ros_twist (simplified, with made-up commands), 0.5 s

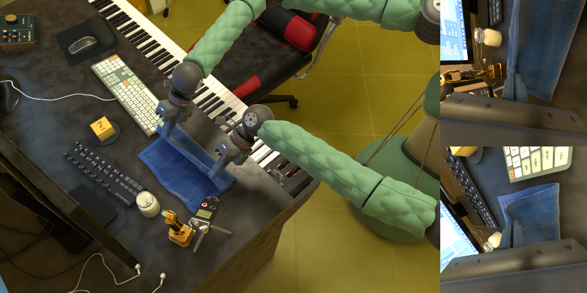R 879 -597 83, 57 0 -82, -82 0 -57, 3. L 854 -389 82, 75 -8 -65, -65 6 -76, 3. Camera 1074 -7 993, -28 -42 -87, -76 64 -7

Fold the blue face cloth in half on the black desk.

right_twist: {linear: {x: 0.119, y: 0.007, z: -0.085}, angular: {x: 0.00, y: 0.28, z: 0.02}}
right_gripper: {position: 0.000}
left_twist: {linear: {x: 0.110, y: 0.006, z: -0.080}, angular: {x: 0.01, y: 0.03, z: -0.01}}
left_gripper: {position: 0.000}
